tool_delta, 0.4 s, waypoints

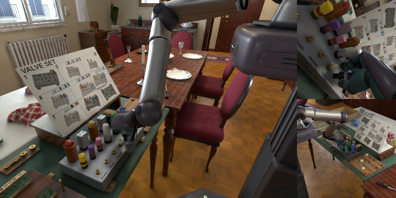R -88 453 528, 9 87 49, -95 -7 30, 10, tips 17 30 124, 15 65 125, 7 45 62, -10 43 56, -22 42 51. Base. Camera 558, 1 49 87, 100 -2 0

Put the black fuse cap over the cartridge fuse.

R501497501461506457506t500496500i500504500m500500500r500500500l501500500 B500500500
